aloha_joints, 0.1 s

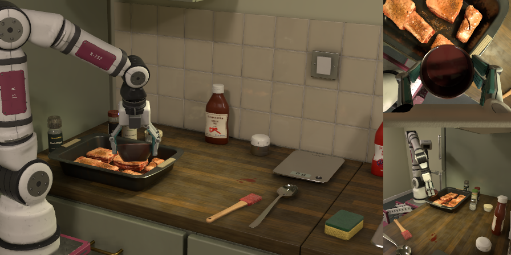R joints 11 -9 -24 129 12 55 104, 604 -149 121, 20 14 -97, 57 -82 0, 98. Torso joints 323. Camera -805 -1067 754, 84 44 -32, 47 -88 1
[0.197, -0.165, -0.414, 2.256, 0.204, 0.958, 1.815, 0.82, 0.323]

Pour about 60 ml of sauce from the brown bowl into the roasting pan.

[0.200, -0.178, -0.414, 2.268, 0.193, 0.964, 1.813, 0.70, 0.323]
